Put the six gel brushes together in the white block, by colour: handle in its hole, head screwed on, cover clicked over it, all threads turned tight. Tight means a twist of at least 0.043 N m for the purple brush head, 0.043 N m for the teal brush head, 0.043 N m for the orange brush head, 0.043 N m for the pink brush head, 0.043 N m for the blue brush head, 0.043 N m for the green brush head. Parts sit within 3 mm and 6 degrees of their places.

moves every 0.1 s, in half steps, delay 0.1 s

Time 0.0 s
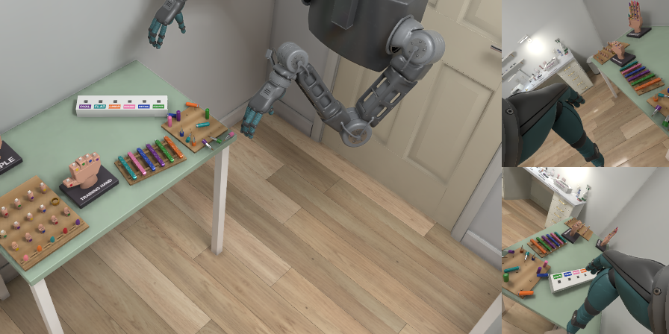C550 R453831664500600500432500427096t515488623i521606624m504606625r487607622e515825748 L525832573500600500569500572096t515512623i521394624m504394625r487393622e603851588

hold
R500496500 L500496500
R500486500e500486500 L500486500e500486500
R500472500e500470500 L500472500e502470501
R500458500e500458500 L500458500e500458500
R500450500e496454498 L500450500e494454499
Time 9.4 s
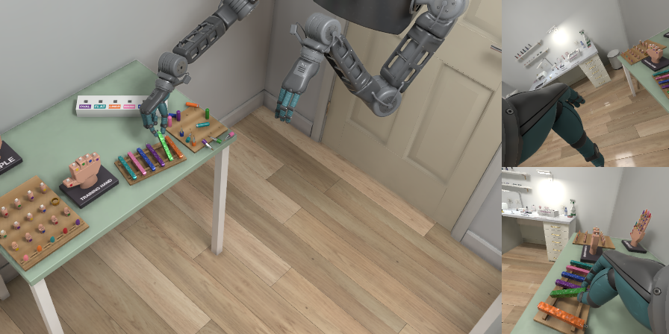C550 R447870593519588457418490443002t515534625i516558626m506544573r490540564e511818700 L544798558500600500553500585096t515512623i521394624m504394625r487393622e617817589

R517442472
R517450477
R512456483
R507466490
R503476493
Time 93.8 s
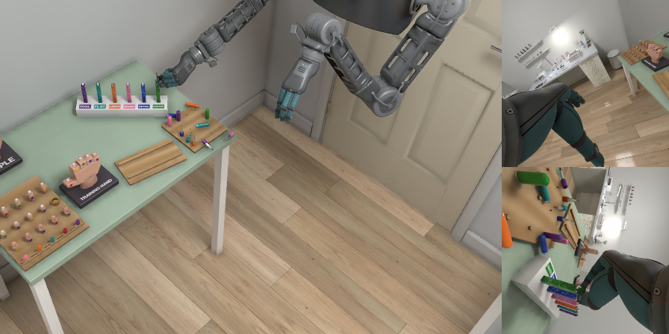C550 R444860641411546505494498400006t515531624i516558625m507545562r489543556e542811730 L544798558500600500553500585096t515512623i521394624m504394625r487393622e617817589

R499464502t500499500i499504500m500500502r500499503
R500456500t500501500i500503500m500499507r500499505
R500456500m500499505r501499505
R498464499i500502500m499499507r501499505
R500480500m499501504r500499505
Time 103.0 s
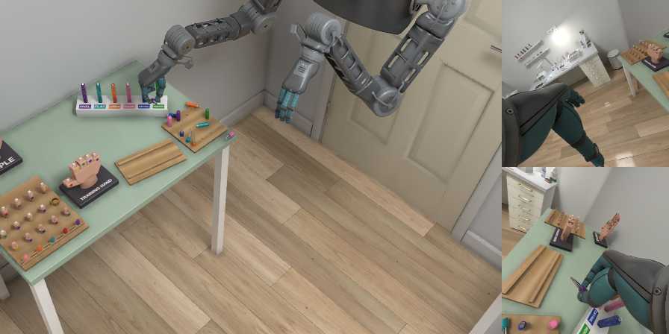C550 R440856615503600491409499459002t516536624i516559625m506545563r490544555e526826692 L544798558500600500553500585096t515512623i521394624m504394625r487393622e617817589

R441496529470522489500
R441498529469522491500
R441498529468522493500
R442500527467522494500
R442500527467522494500t501511496i502488496
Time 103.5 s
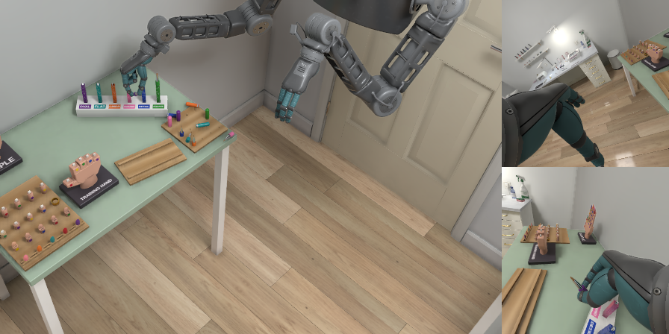C550 R425855621508592463403499478002t516536624i516559625m506545563r490544555e523826690 L544798558500600500553500585096t515512623i521394624m504394625r487393622e617817589

R442500527467522496500
R442500527466524498500
R445502526468524499500
R448504525467522501500
R445504526467522501500
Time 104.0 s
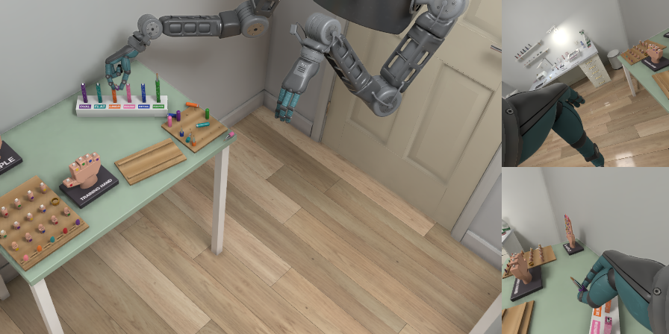C550 R410854627501577436400499498002t516536624i516559625m506545563r490544555e520825686 L544798558500600500553500585096t515512623i521394624m504394625r487393622e617817589

R445504526468522503500
R446504524468524503500
R448506525467524505500
R448508525468522508500
R448508523468522508500
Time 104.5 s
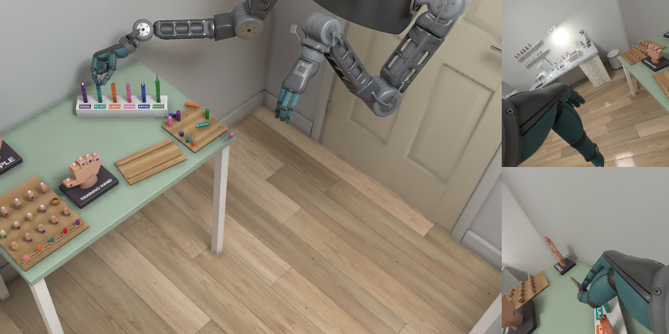C550 R395854633485554417402500518002t516536624i516559625m506545563r490544555e516824682 L544798558500600500553500585096t515512623i521394624m504394625r487393622e617817589

R449508521468522508500
R453508518470522509500
R458508516474520508500
R474512508484512506500
R490514502
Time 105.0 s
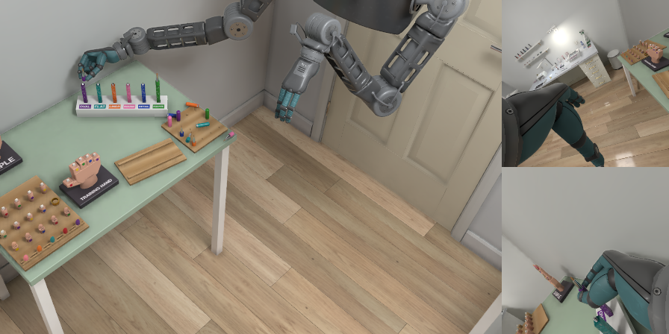C550 R381855638465528411407500536002t516536624i516559625m506545563r490544555e508820675 L544798558500600500553500585096t515512623i521394624m504394625r487393622e617817589

R500510500500502500500
hold
hold
R500500500509500500500
R502502501517500496500
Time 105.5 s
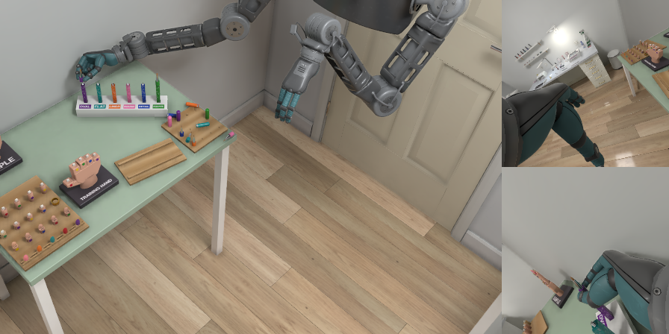C550 R380857639463526411408500538002t516536624i516559625m506545563r490544555e506819673 L544798558500600500553500585096t515512623i521394624m504394625r487393622e617817589

R502504501
R500508500505500498500
R499508497
R500506500
R499506502
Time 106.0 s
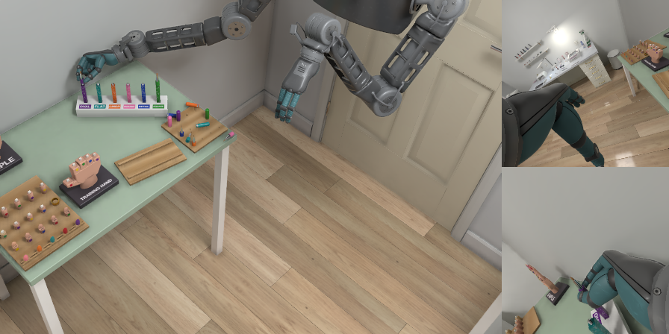C550 R380859639463534413408499538002t516536624i516559625m506545563r490544555e507820675 L544798558500600500553500585096t515512623i521394624m504394625r487393622e617817589

R500506500
hold
R503506499
hold
hold
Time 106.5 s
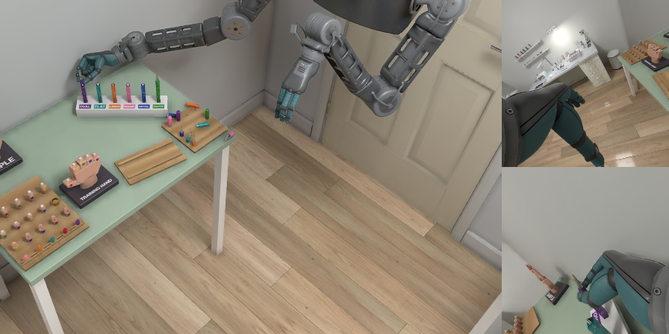C550 R380860639463534413408499538002t517536624i516559625m506545563r490544555e506819675 L544798558500600500553500585096t515512623i521394624m504394625r487393622e617817589

hold
hold
hold
Rt499506498i501494498
R500498500500502500500t501500500i500499500
Rt500498500i500502500
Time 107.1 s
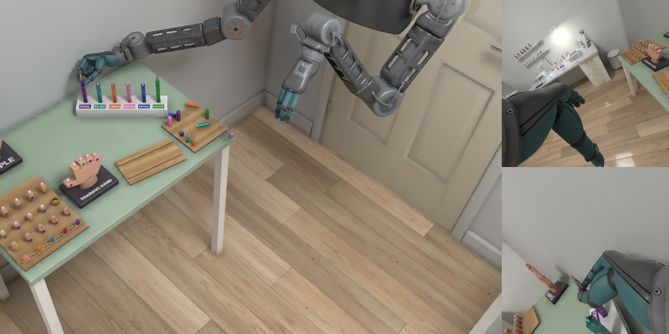C550 R380860639463534413408499538002t516535624i516559625m506545563r490544555e507819675 L544798558500600500553500585096t515512623i521394624m504394625r487393622e617817589

R500496500500498500500t501496500i500504500
R499480502t500497500
R497458501
R500436500t499498500m500499505r500498504
R500422500t499498500i499501500m500499504r500499505
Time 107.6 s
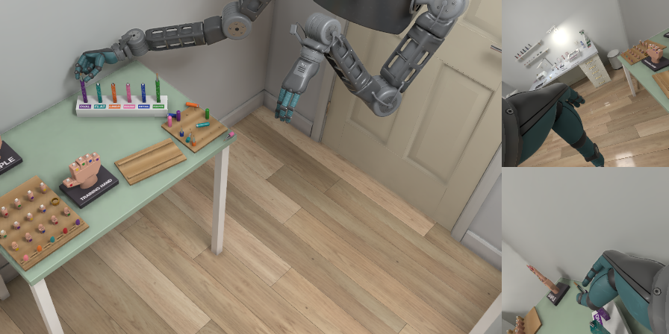C550 R380856639464534413408499538008t516531624i516563625m506545563r490544555e508820676 L544798558500600500553500585096t515512623i521394624m504394625r487393622e617817589

R500426500m500499508r500499505
R500442500m500500505r500499506
R500468500
R500488500m500500502r500499504
Rm500500502r500499503
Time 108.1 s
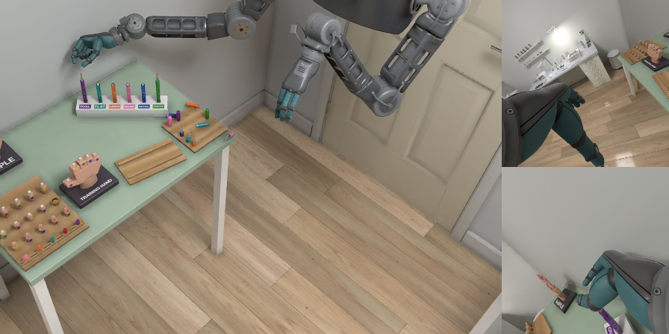C550 R380840639464534413408499538010t516530624i515565625m507544570r490541563e511822679 L544798558500600500553500585096t515512623i521394624m504394625r487393622e617817589

Rt499499500
Rm500500502
hold
Rm500500502 B501503500
B502511500
B504522500
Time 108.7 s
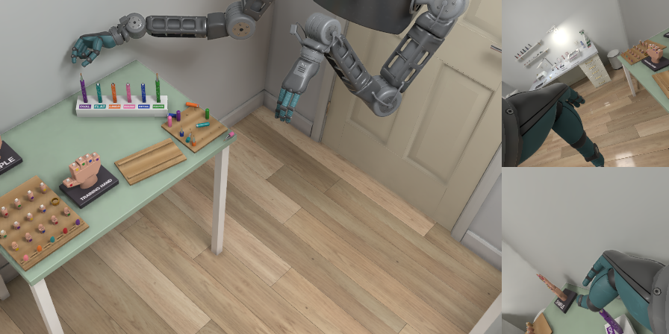C550 R380840639464534413407499538010t515529624i515565625m507544573r490540566e511821679 L544798558500600501553500585096t515512623i521394624m504394625r487393622e617817589

B508534500
B510545500
B512555499
R504504500500502500500 B513561499
B514565500
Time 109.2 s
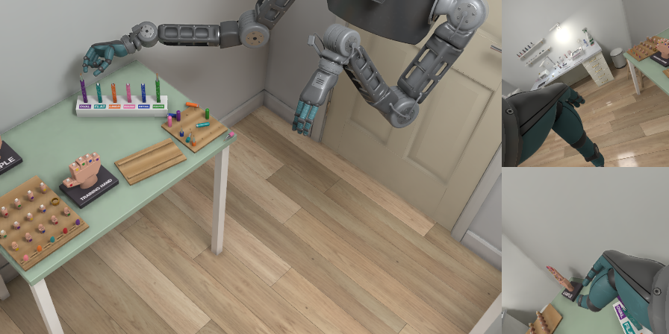C550 R394840626464534413407499538010t515529624i515565625m507544574r490540566e525821666 L558798545500600500553500585096t515512623i521394624m504394625r487393622e631817576

B514567500
B515567500
B514564499
R498498499 B512559500
B511551500
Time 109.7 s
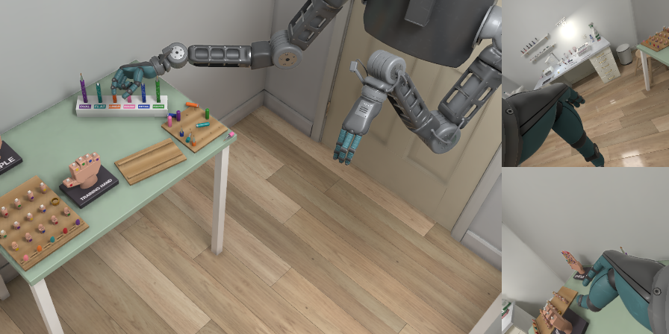C550 R420840602463534413408499539010t515529624i515565625m507544574r490540566e550822641 L583798520500600500553500585096t515512623i521394624m504394625r487393622e656817552

B510542500
B507532500
B504521500
hold
R497498503
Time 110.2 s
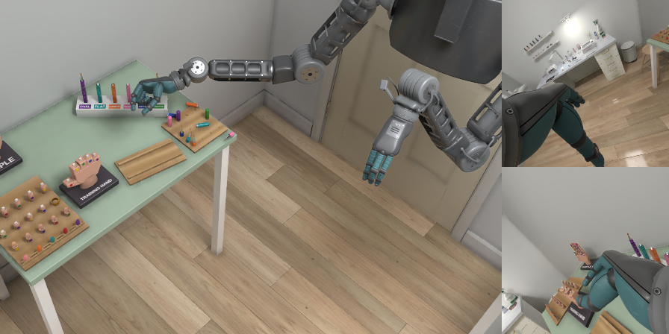C550 R435840587463534413408499539010t515529624i515565625m507544574r490540566e565822627 L599798506500600500553500585096t515512623i521394624m504394625r487393622e671817537

hold
hold
hold
hold
hold
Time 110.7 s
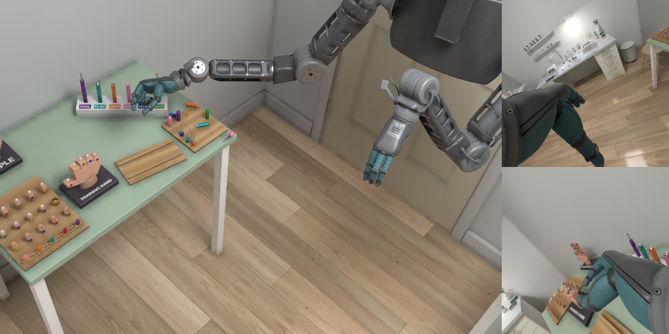C550 R435840587463534413408499539010t515529624i515565625m507544574r490540566e565822627 L598798506500600500553500585096t515512623i521394624m504394625r487393622e671817537

hold
hold
R517496501513504495500t500501500i500498500
R534490506526510490500t501506499i501493498m500500498r500500498
R546488509533514488500t500501500i500498500m499500500r500500499
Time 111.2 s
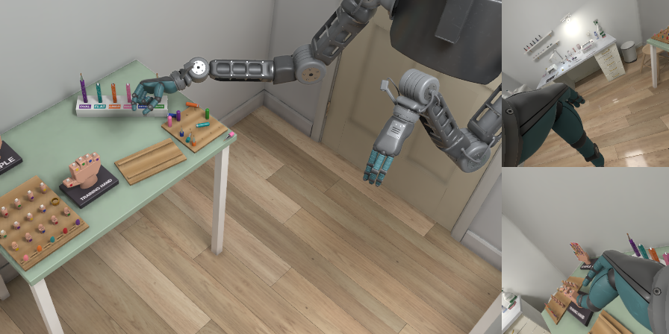C550 R436840587463537415408499539010t515529624i515565625m507544574r490540566e567822626 L598798506500600500553500585096t515512623i521394624m504394625r487393622e671817537

R546492509534514487500t501506499i501494499m499500499r500500499
R545492511537512486500t500499500i500501500m500500501r500500501
R547494512537512486500t500498501i500502501m500500501
R548496510535512485500e533506471
R547498507535512485500i499503501e525506498
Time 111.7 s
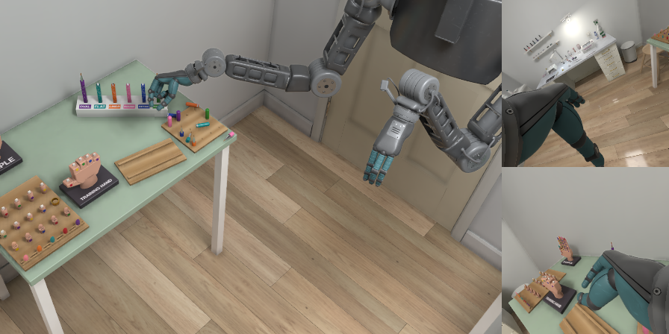C550 R448839591460565435413495549005t515532624i516560625m506544574r490540566e579826615 L598798506500600500553500585096t515512623i521394624m504394625r487393622e671817537

R545500511536512483500e517508525
R547500512536512483500e510508542
R547502512534512482500e503506547
R546504509534510482500e495502552
R544506509534510482500e485498554
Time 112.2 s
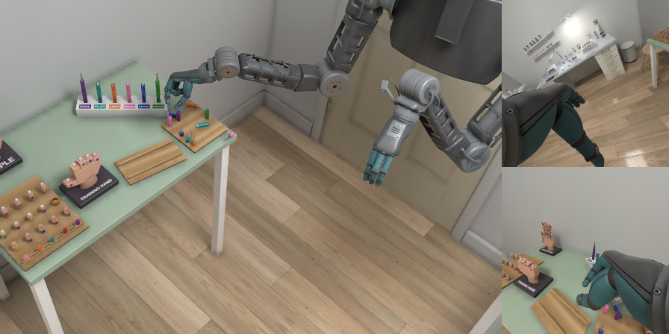C550 R461840595465586463418491557008t515530625i515563626m506544574r490540566e583828621 L598798506500600500553500585096t515512623i521394624m504394625r487393622e671817537

R546510509534510482500e478494556
R546512509533512480500e476492544
R546514509533510480500e481494518
R544516509533510480500e489496500
R547520507532510477500
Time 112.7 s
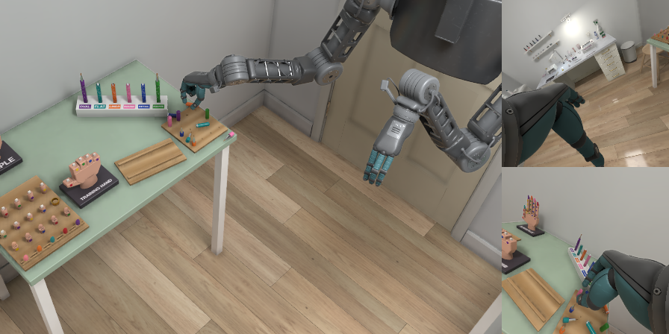C550 R473842599478597494422486561008t515530625i515563626m506544574r490540566e579826632 L598798506500600500553500585096t515512623i521394624m504394625r487393622e671817537

R546524509532510477500
R544526509532510477500e501502478
R546530509532510477500e503502477
R547534507530508476500
R546542509530508476500
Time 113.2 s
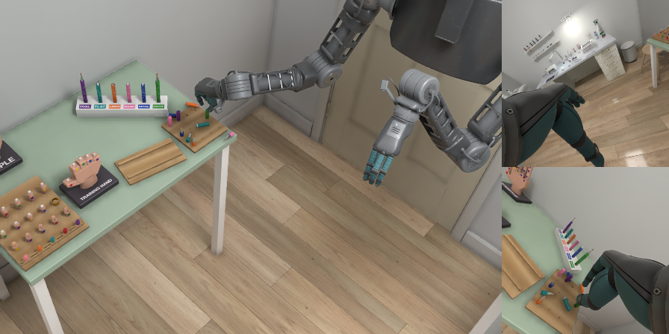C550 R486849602498597524425483564008t515530625i515563626m506544574r490540566e578826628 L598798506500600500553500585096t515512623i521394624m504394625r487393622e671817537

R544550510531508474500
R544564510529510473500
R544574510528508475500
R540586509526506476500
R532590507520506480500e487496485
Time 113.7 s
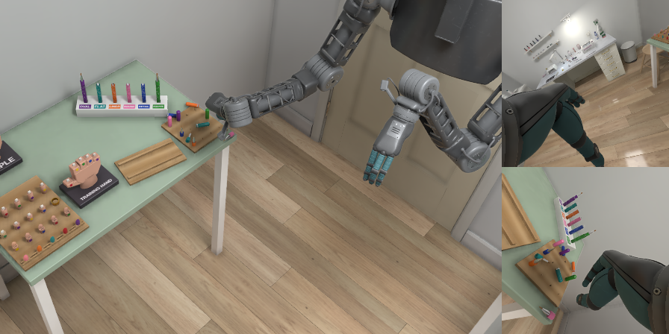C550 R498863606521585548426482565008t515530625i515563626m506544574r490540566e578826624 L598798506500600500553500585096t515512623i521394624m504394625r487393622e671817537

R520576504513504486500
R509552504508502492500
R504528500
hold
hold
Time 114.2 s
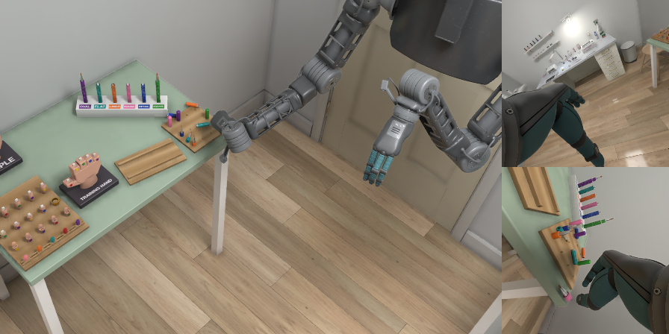C550 R504879607532576557426483565008t515530625i515563626m506544574r490540566e576826620 L598798506500600500553500585096t515512623i521394624m504394625r487393622e671817537

R499500502
R501502503
R505512509
R509524515
R511530520500498500500
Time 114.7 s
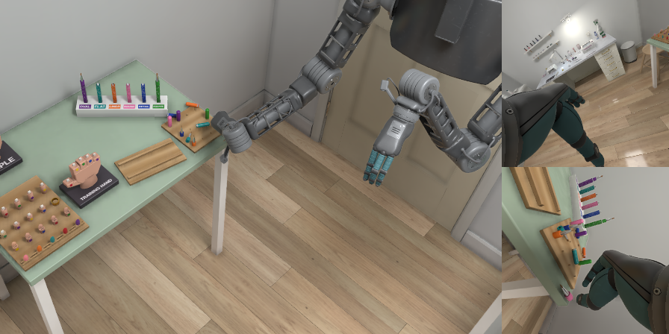C550 R504880608532576556426483565008t515530625i515563626m506544574r490540566e576826621 L598798506500600500553500585096t515512623i521394624m504394625r487393622e671817537

R510530517
R507526510
R501522503
R500518500
R500512500
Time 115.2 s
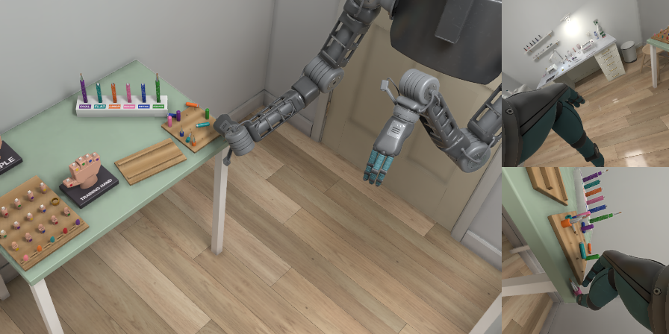C550 R506887611531576557425483564008t515530625i515563626m506544574r490540566e578826622 L598798506500600500553500585096t515512623i521394624m504394625r487393622e671817537

hold
hold
R499502497t500506500i501495500
hold
R499502497t500506500i501494500
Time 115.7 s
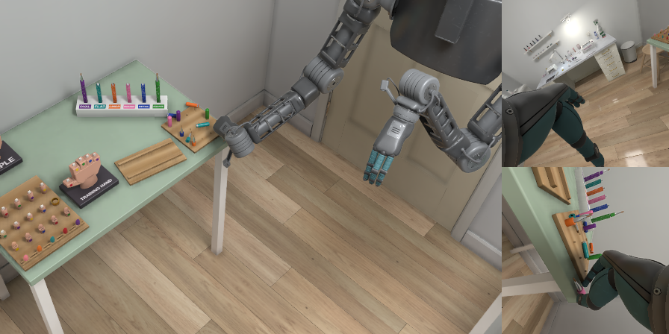C550 R506889611531576557426483564007t515531625i515562626m506544574r490540566e578826621 L598798506500600500553500585096t515512623i521394624m504394625r487393622e671817537

Rt500501499i500498499
Rt501505498i501494498m500500499r500500499
R500500500t501510497i501490497m500500497r500500497
Rt502513496i502489496
R500498500m500500497r500500497
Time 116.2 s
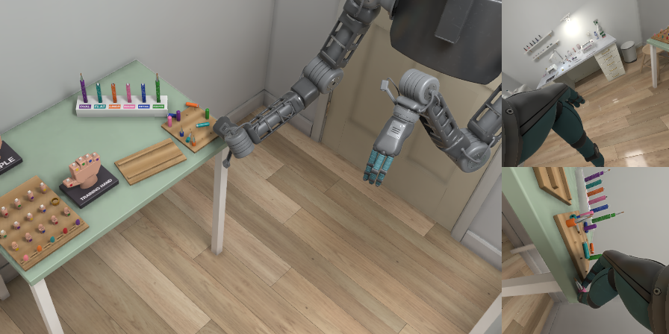C550 R506889611531576557425483564002t515534624i516559625m506544573r490540565e578826621 L598798506500600500553500585096t515512623i521394624m504394625r487393622e671817537

R500486500i502488496m500500497r500500497
R500470500m500500497
R500454500m500500497r500500497
R500446500
R500450500501500498500m500500497r500501497
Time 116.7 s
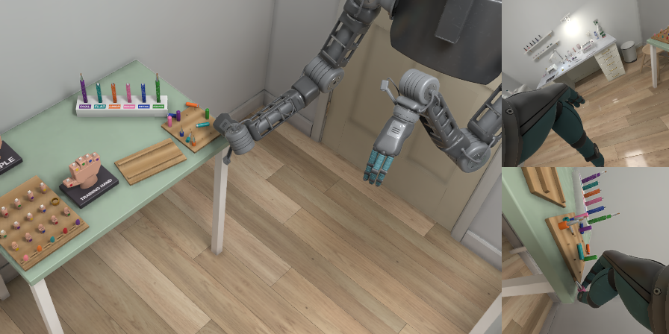C550 R506884611531577556425483564001t515535624i516558626m506544569r490540560e579827623 L598798506500600500553500585096t515512623i521394624m504394625r487393622e671817537

R500460500
R500478500
Rt501512497m500500497r500501498
hold
hold
